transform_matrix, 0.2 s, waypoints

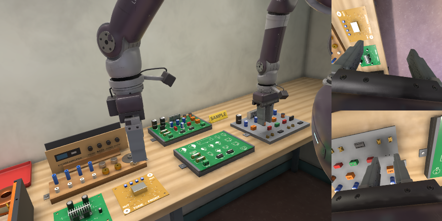R 284 -383 62, 1 1 -100, 57 82 2, 31. L 494 178 235, 0 0 -100, -59 81 0, 94. Base. Camera 205 538 482, 47 -81 -36, -88 -46 -11
right matrix: -0.822 0.569 0.008 0.284 0.569 0.822 0.014 -0.383 0.002 0.015 -1.000 0.062; gripper: 0.031
left matrix: -0.810 -0.586 -0.004 0.494 -0.586 0.810 -0.002 0.178 0.005 0.000 -1.000 0.235; gripper: 0.094
base: 0.000 0.000 0.000

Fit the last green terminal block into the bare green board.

right matrix: -0.822 0.569 0.001 0.258 0.569 0.822 0.002 -0.434 0.000 0.002 -1.000 0.060
left matrix: -0.810 -0.586 -0.004 0.494 -0.586 0.810 -0.001 0.178 0.004 0.001 -1.000 0.235
